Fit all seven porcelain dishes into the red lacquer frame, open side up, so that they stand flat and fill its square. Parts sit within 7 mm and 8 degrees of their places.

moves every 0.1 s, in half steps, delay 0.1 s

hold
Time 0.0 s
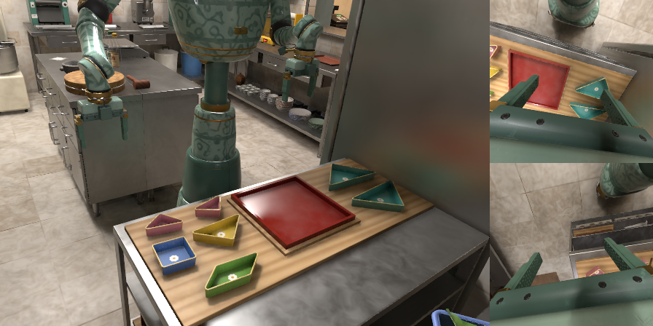C528 R407617489500600499579500561110e385535553 L553590544500600501579499561110e540548614

Le511500502
Le527498503
Le533496505
hold
hold
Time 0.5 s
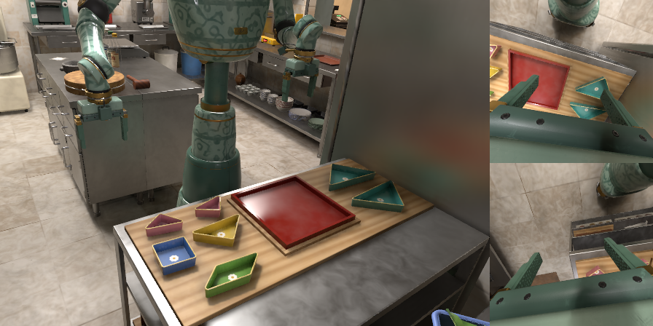C528 R407618489500600499579500561110e385535553 L554590544500600501579499561110e545547614

hold
L499498502
B502497501
B507489503
B513479506
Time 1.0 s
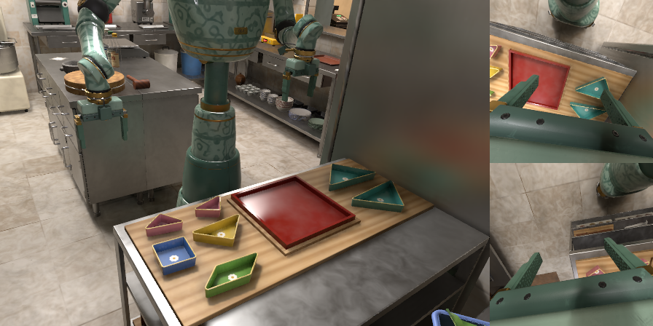C528 R407617487500600499579500562110e385535550 L553590543500600500579500561110e544547612

B519470508
B524463510
B527458512
B529454513
B530453513
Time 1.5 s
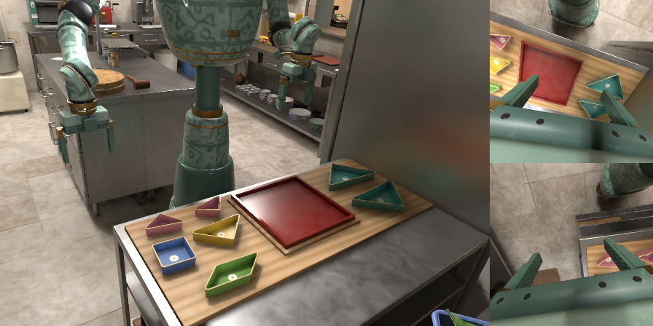C528 R404617461500600499576500565110e379535524 L548590522500600501576499565110e536547592

B529456512
B526459511
B522465510
R501496506 B517474507
B511483504
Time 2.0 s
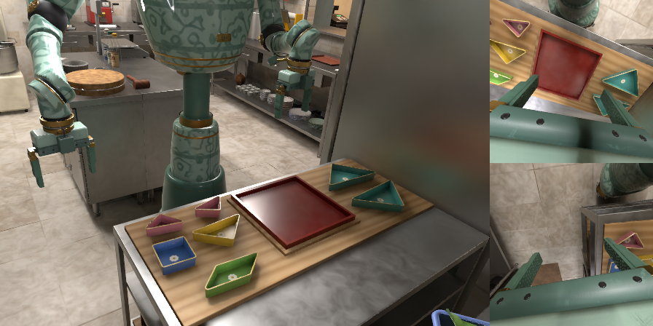C528 R402618435500600500574500568110e375535497 L543590502500600501574499567110e529547572

hold
hold
hold
hold
hold
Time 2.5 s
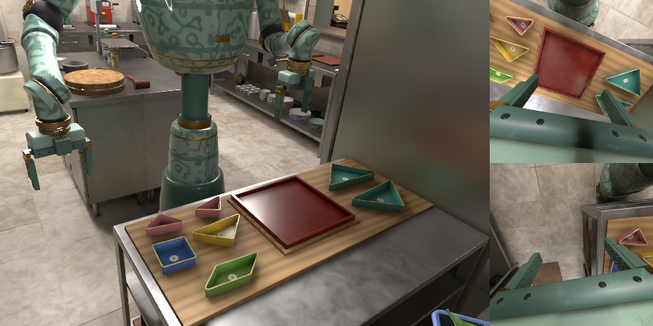C528 R402617433500600499573500568110e375535495 L543590501500600501574499568110e529547570

hold
hold
hold
R514508498491496498460 L505502504499502489460
R532520492483492496460 L509508502498504478460
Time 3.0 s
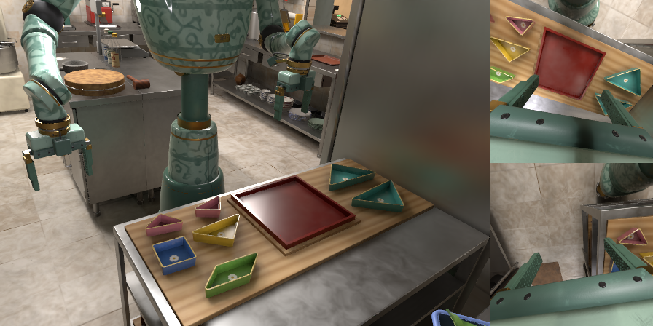C528 R402618433500600499573501568110e375535495 L543590501501600501574498568110e529547570

R554530490471486495460 L516514500495506462460
R570536490461478494460 L520516498489512450460
R579540497455466495465 L518516497482526449461
R580538506455456495500 L514516496476538457500
R573536515461446494500 L513516497473550470500e574492565
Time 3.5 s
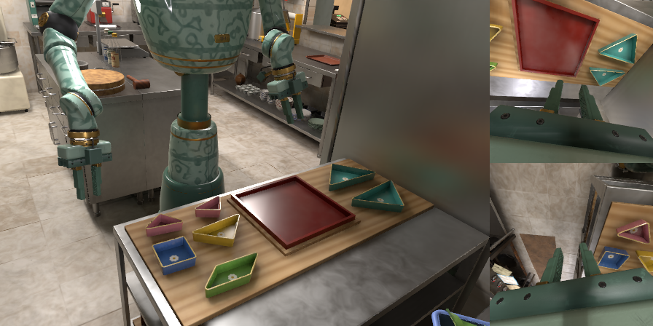C528 R421628431510593466554523581030e381543505 L548595500541590484579474555029e536549580

R559534522467440494500 L510512503477558484500e590480570
R548526523473436491500 L516504515483564496500e598466576
R540518524482436491500 L523494526487566503500e602450580
R530506517491444492500 L535476539494564508500
R525492507498454493500 L548460549500558510500
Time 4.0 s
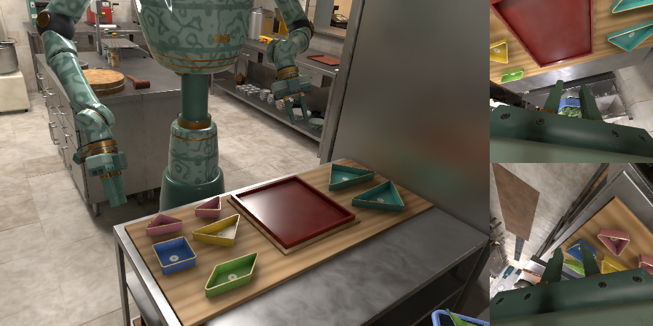C528 R433635436536584459511539591030e379540501 L552595504529583452596474513029e556542596

R527480499507466495500 L564448557505546509500
R529474493513474497500 L582440564509536508500
R533466494514480498500 L593440570519524505500
R535462498516486500500 L598446576529512505500
R542456503520486501500 L597452583537504505500
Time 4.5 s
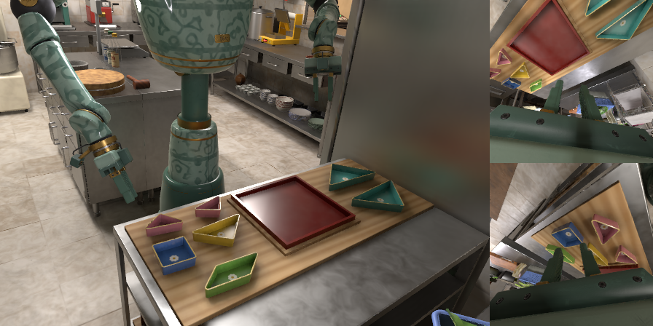C528 R442628436547585478488531594030e380524474 L575580523507590458596482477029e580514616

R548446508523486503500 L592454587543498504500
R560426518526484506500 L584450591546496506500
R570410528531482510500 L572448586547496509500
R565402534529482515500 L551454567537496509500
R552396537523482519500 L532464546523498506500
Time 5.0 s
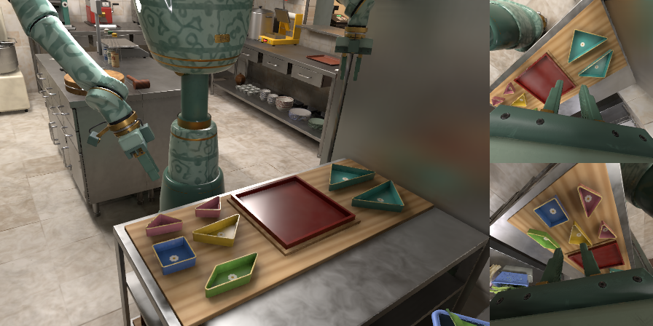C528 R458608441542591505473507596030e384513462 L595568546501600494597497475029e585500619

R535396536518484522500 L514480524513500503500
R520394532510486526500
R506396525500486531500
R495396516492488532500
R485398509485492531500
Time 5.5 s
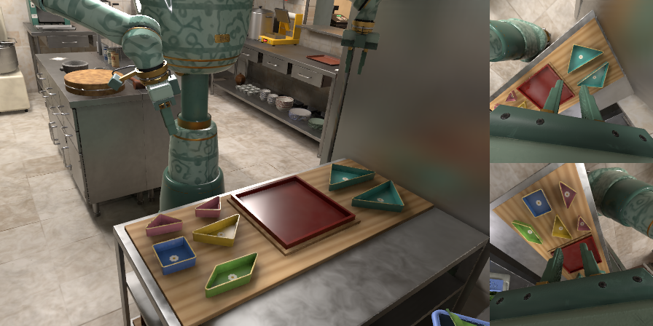C528 R463579449517598514461494592030e387503455 L597566549500600500597500475029e585499619

R479408501480494528500
R479428494481496521500
R485452493486498514500
R491476495492498509500
hold
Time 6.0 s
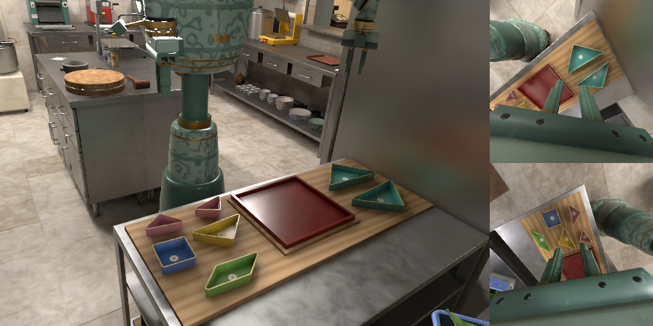C528 R459563448501600500458500591030e388497453 L597566549500600500597500475029e585499619

hold
hold
hold
R499502502 L500504500
R499510502e501506498 L500510500e500508500
R499518502e501516498 L500518500e500518500
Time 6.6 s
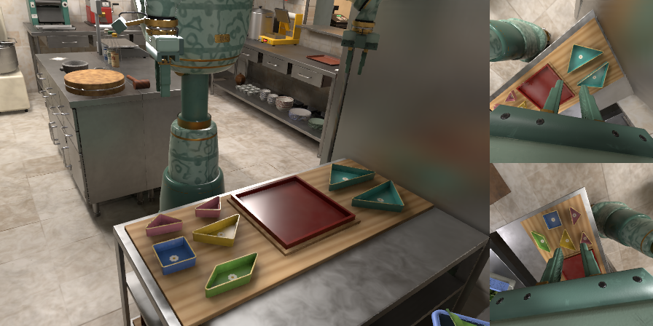C528 R459564448500600500458500591030e388497453 L597567548500600500597500475029e585500619

R500526500e500528500 L500526500e502528501
R500532500e500536500 L499532502e500536500
R500538500e500540500 L499538502e499542502
R500546500e500544500 L500546500e500546500
R500552500e500548500 L500554500e498550499
